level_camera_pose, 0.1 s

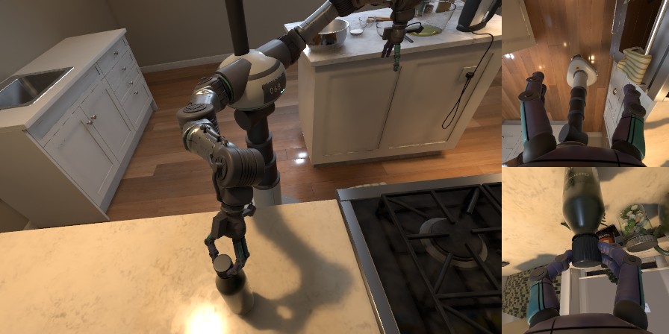R -104 411 188, -27 82 -50, 87 -1 -49, 23, tips 0 -17 95, 8 17 96, -8 18 96. L 387 380 792, 0 100 0, -6 0 -100, 83, tips 0 50 96, 8 -49 97, -8 -49 97. Camera 1513, -10 70 71, 99 14 0
R474603297473582450587499451023t500500500i500500500m500500500 L597595448500600500494500400083t500500500i500500500m500500500

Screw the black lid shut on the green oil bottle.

R474604297472582450587500451008t500532477i500470484m500469483
